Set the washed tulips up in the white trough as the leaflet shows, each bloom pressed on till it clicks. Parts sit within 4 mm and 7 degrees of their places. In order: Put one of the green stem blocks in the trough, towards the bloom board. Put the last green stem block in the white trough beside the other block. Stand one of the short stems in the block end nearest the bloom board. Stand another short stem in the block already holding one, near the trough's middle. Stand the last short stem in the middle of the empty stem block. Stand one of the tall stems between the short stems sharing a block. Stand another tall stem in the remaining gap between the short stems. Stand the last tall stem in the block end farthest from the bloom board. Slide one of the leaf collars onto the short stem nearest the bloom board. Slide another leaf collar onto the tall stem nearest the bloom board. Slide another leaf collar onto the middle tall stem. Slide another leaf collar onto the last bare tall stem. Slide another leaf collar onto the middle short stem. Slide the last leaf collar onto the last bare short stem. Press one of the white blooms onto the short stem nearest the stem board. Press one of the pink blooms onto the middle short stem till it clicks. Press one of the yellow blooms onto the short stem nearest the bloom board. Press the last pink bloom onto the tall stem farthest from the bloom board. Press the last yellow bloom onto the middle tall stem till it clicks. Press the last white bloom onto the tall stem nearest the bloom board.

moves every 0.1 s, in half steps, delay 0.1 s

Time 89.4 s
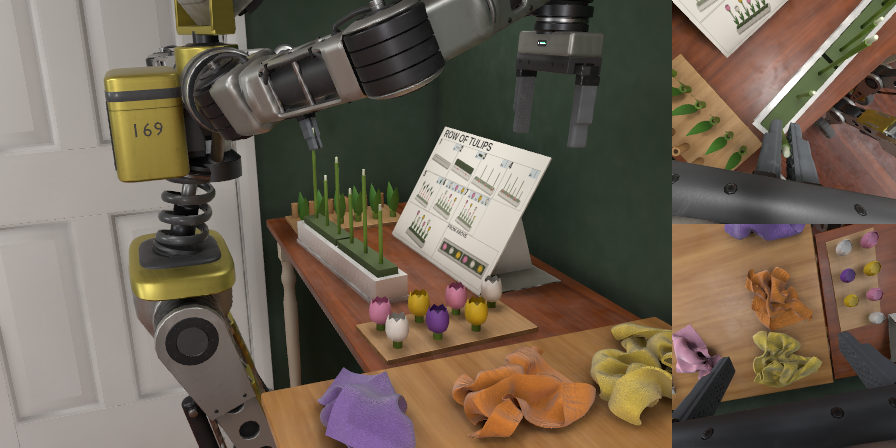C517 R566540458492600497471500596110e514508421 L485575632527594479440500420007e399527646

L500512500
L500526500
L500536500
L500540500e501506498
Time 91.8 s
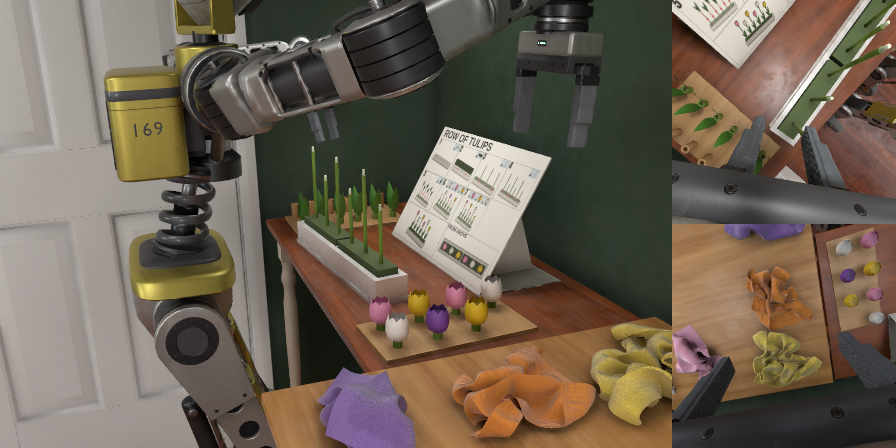C517 R566540458492600497470500596110e514508421 L494573640523595477430500429039e407526650

L555560572505528503500
L550564573506526502500
L544568574504526501500
L534574574506528502500
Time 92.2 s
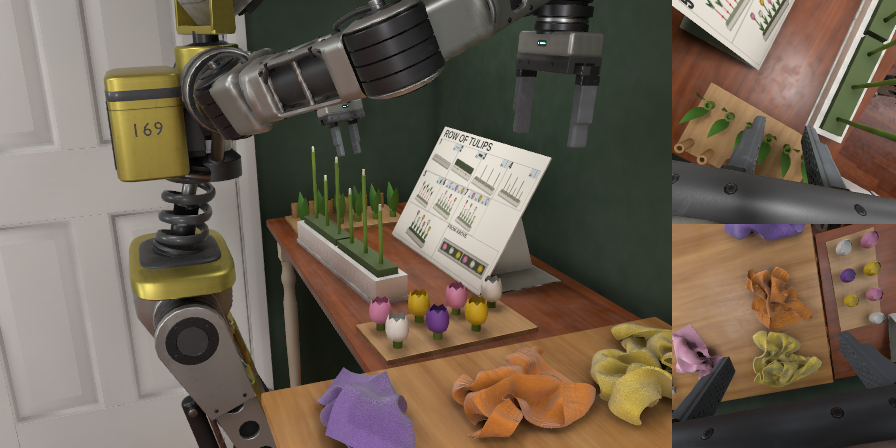C517 R566540458492600497470500596110e514508421 L506586655516596476417500445039e425525654

L527576574506528502500e578512500
L515578571506526502500e569516494
L502574564506524502500e557522491
L486560546504520501500
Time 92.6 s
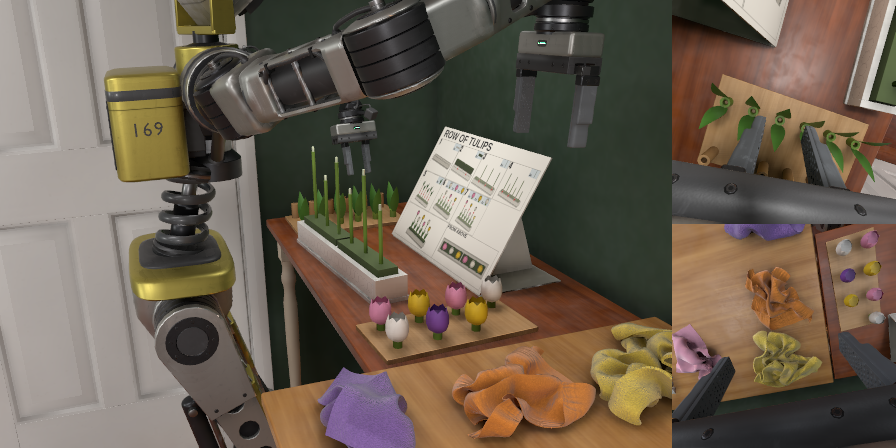C517 R566540458492600497471500596110e514508420 L511602671510597476407500463039e442528654

L482540526503514499500
L488520511502506501500
L495506504
hold
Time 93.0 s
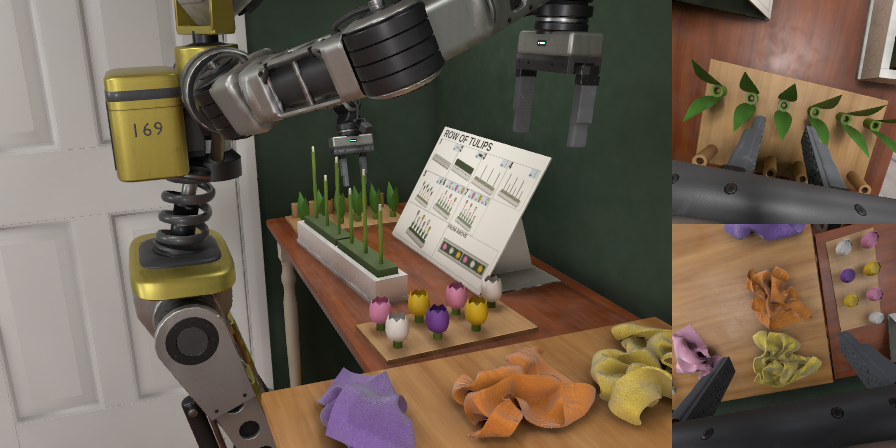C517 R566540458492600497471500596110e514508421 L508609675507597476404500471039e447532653

hold
hold
L500514500
L500528500
L500542500
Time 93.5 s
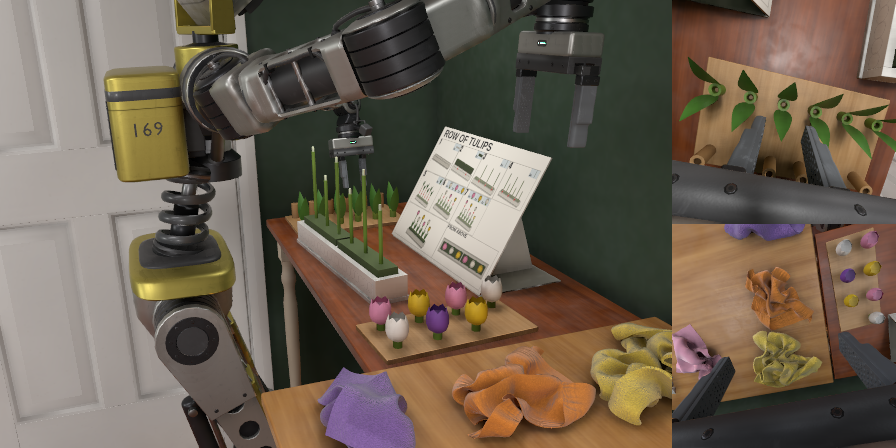C517 R566540458492600497471500596110e514508421 L508612676507597476404500471039e447532653

L500548500
L500542500
L500530500
L500516500
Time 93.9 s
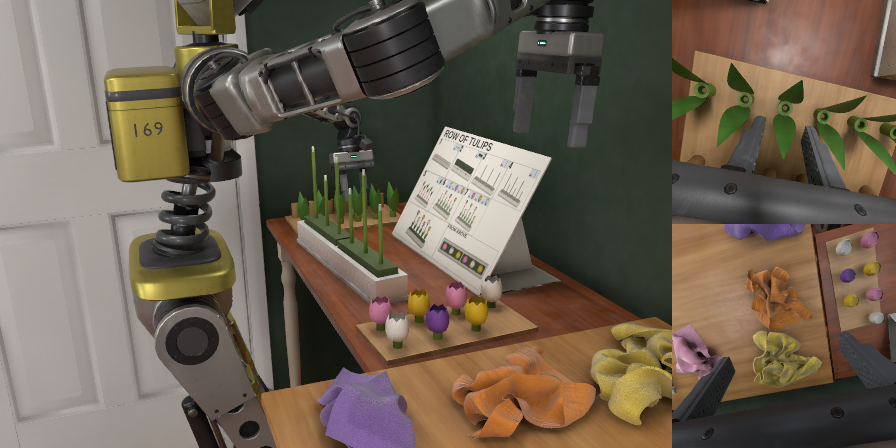C517 R566540459492600497470500596110e514508421 L508621676507597476404500471039e450537652

hold
hold
L500500500501500498461
hold
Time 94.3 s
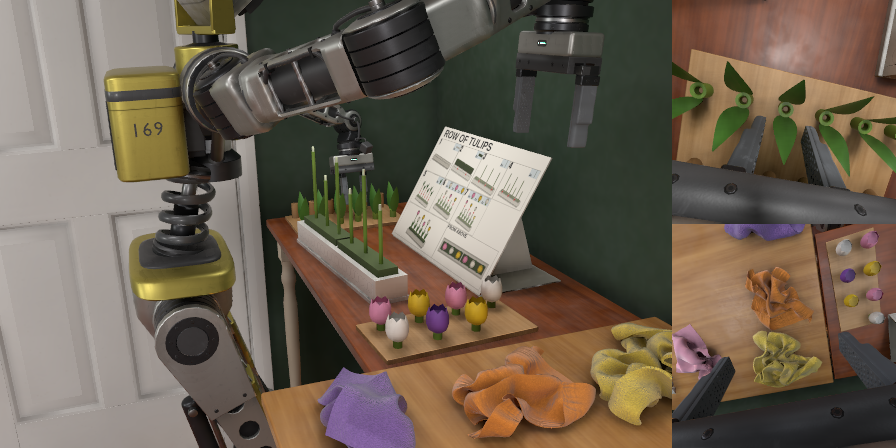C517 R566540458492600497470500596110e514508421 L508622675507597476404500471037e451538651

hold
hold
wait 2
L502480501
L503460499500502500500
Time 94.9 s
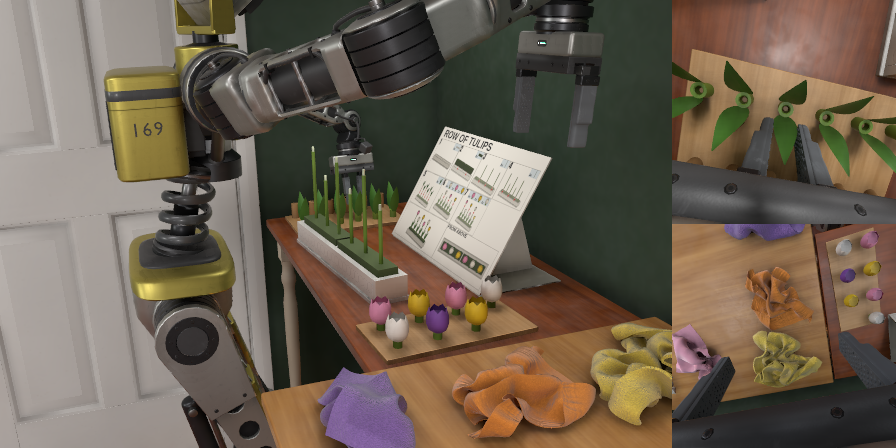C517 R566540458492600497470500596110e514508421 L508622676507597477404500471023e450538652

L508446488500512500500
L517442475500524500500
L526450455499532502500
L531460437499534502500
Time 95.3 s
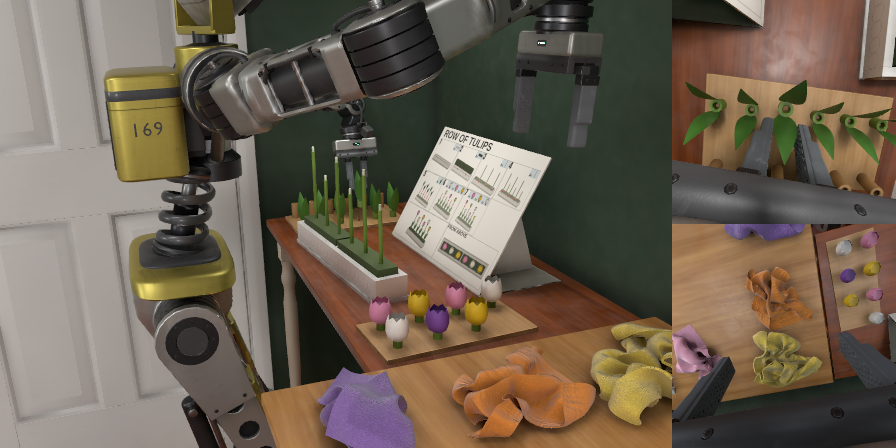C517 R566540458492600497471500596110e514508421 L511610672505597476401501483023e448533653

L531468427500536500500
L527472424500536500500e518484498
L526474423500536500500e522480496
L523474421499536502500e523486494
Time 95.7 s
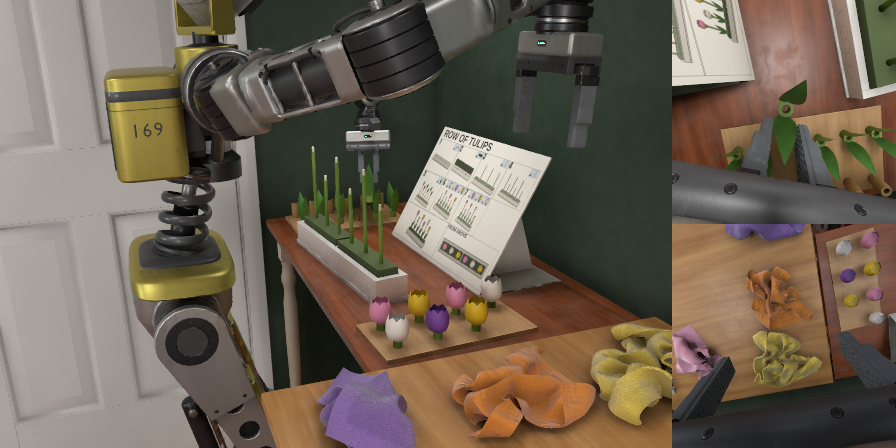C517 R566540458492600497471500596110e514508421 L518603656498597476401500511023e451530652

L518476420499536502500
L517478422498536499500
L517478422498538499500
L515476421500536500500
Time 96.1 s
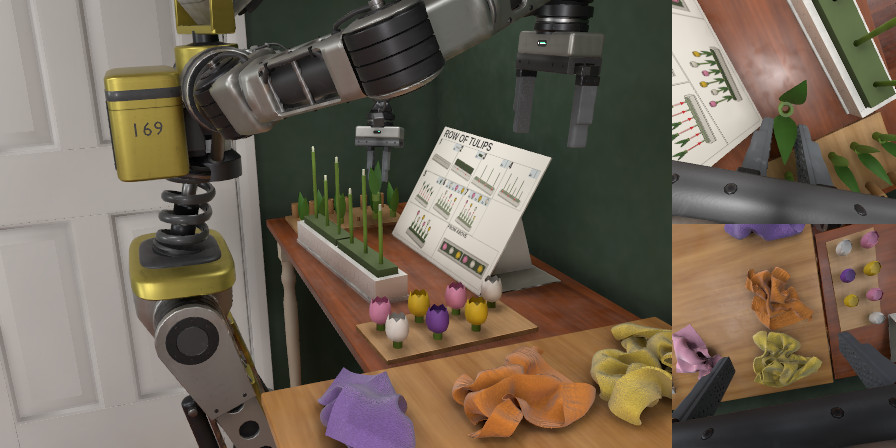C517 R566540458492600497470500596110e514508420 L522598638491597477408500538023e456527651

L514476420500536500500
L512478419500536500500
L509478419499536502500
Re500502500 L509476419499536502500e541484479
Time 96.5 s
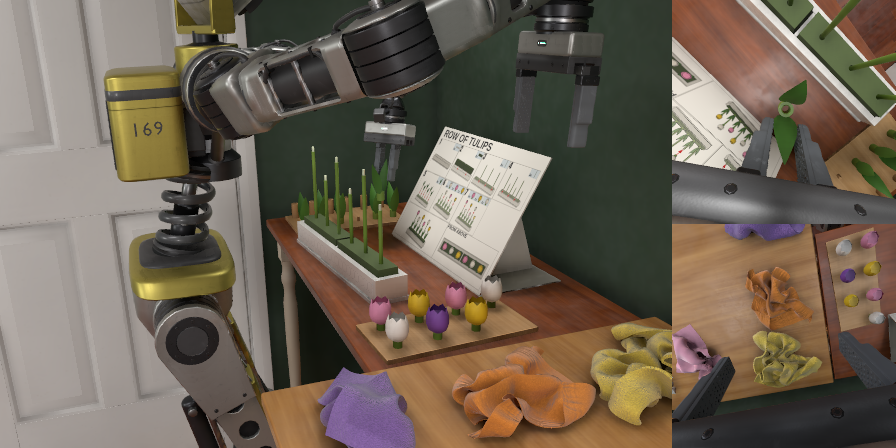C517 R566540458492600497471500596110e514508420 L525593620485597481422500563023e463526648

L508476421498536499500
L506478420498536499500
L504478420500536500500
L504476420500536500500
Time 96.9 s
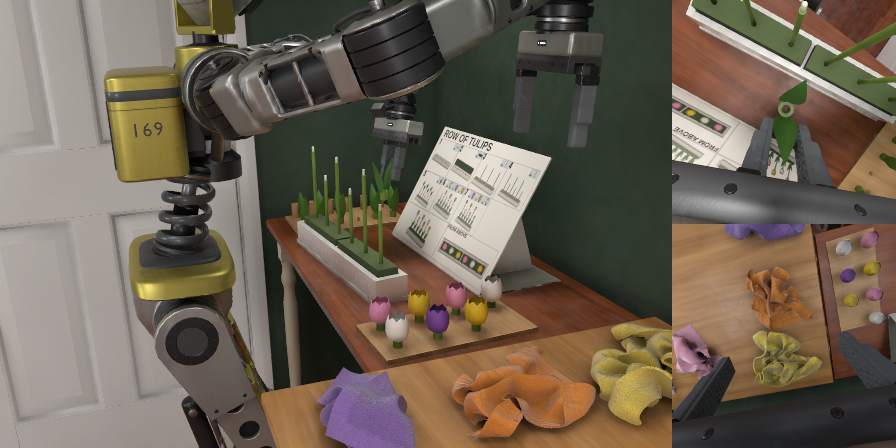C517 R566540458492600497471500596110e514508421 L526588602480597486442500582023e472523643

L502476419500536500500
L499478420499536502500
L498478421499536502500e547486457
L496476420498536499500e542482456
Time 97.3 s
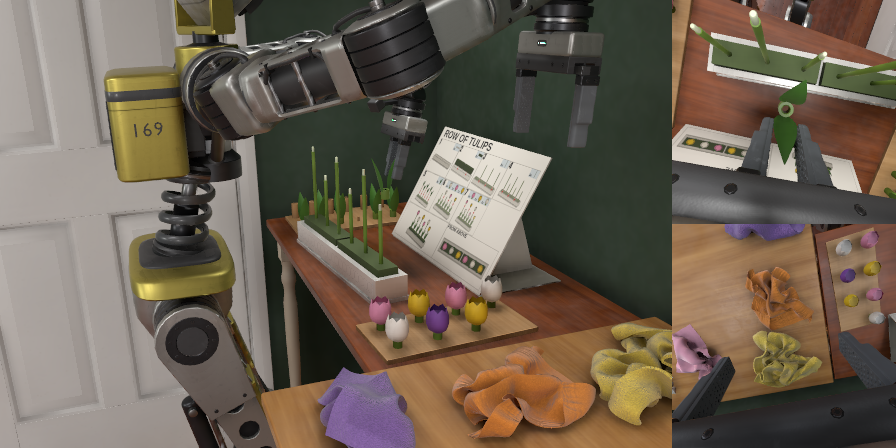C517 R566540458492600497470500596110e515508421 L526582584477597492467500595023e483521636

L492476419498536499500
L490478423500536500500
L488478426500534500500
L484480431500532500500
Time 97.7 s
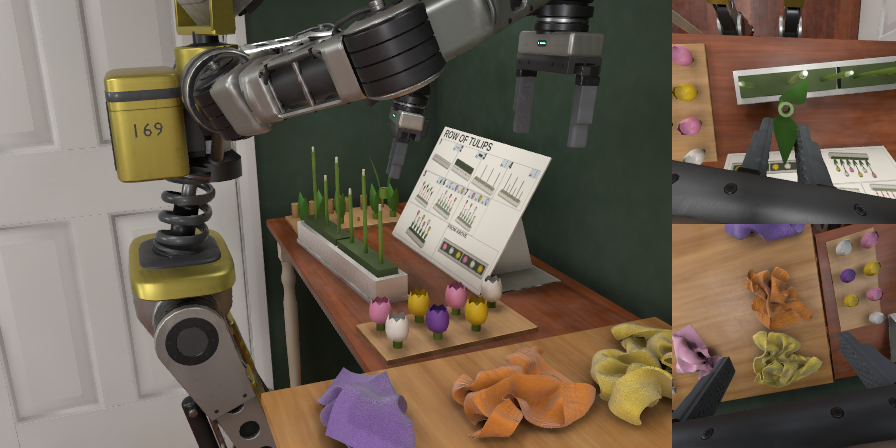C517 R566540458492600497470500596110e515508421 L525577567476597498495500600023e492518625

L483484447500524500500
L485490465499516502500
L491496484499508502500
hold
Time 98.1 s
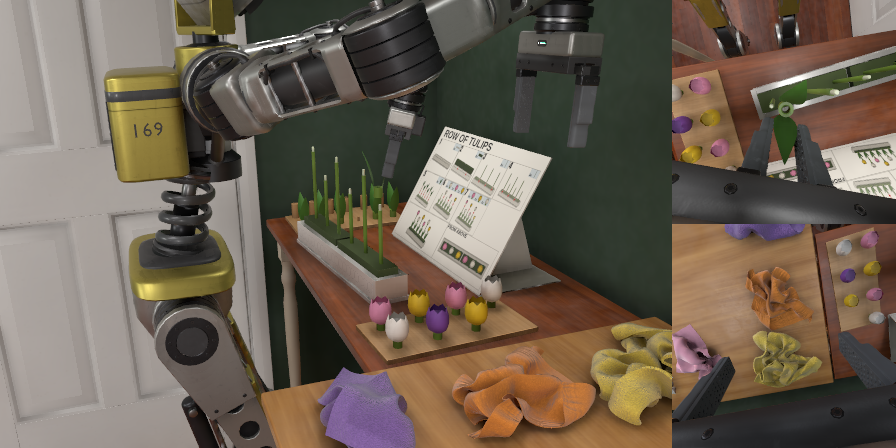C517 R566540458492600497470500596110e515508421 L521574557475597502511501599023e497516617

hold
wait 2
L502502489
L505504479
L505508479
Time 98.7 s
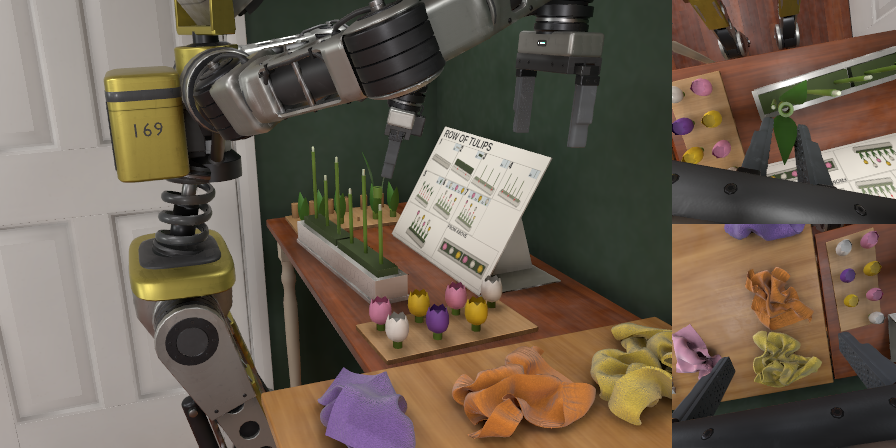C517 R566540459492600497470500596110e515508421 L521574556475597502511501599023e498516616

L503512488
L501508496
hold
hold
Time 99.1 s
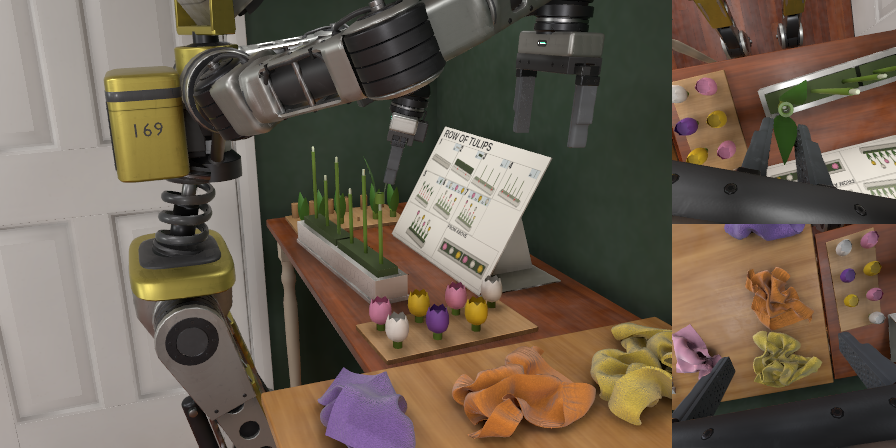C517 R566540458492600497470500596110e515508421 L522576553475597502511501599023e499517613

hold
L500502500
L500508500
L500512500
L501510498
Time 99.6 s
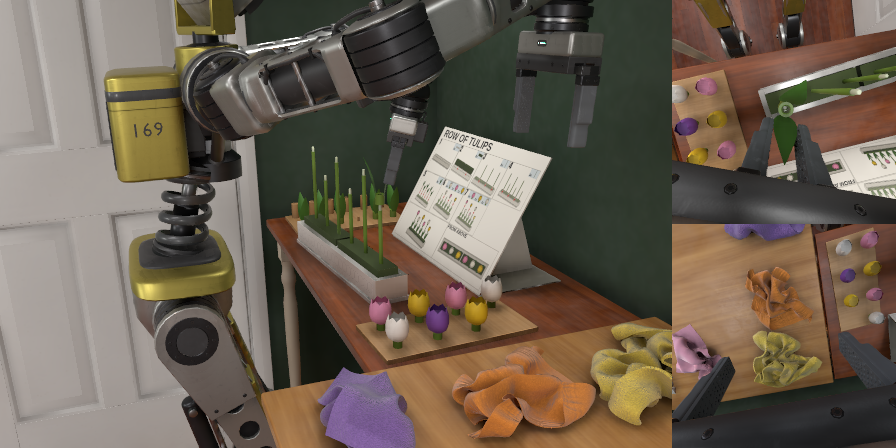C517 R566540458492600497470500596110e514508421 L522577553475597502511501599023e499518613

L501510498
L500512500
L499512502
L500512500
